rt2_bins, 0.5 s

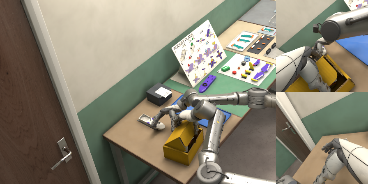R 872 -98 884, 0 82 -57, 100 -5 -7, 104, tips 9 -9 133, 25 112 135, 7 112 135, -11 112 132. L 724 -104 927, 6 -1 -100, -97 22 -6, 93, tips 10 4 133, 25 -106 135, 6 -105 135, -11 -106 131. Base. Camera 180 1066 2218, 45 -65 -62, -87 -47 -15

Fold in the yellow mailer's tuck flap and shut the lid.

0 128 128 128 128 128 128 0 128 128 128 128 128 128 128 128 128 128 128 128 121 128 121 126 123 129 59 128 128 128 129 129 127 128 129 128 128 128 128 128 128 128
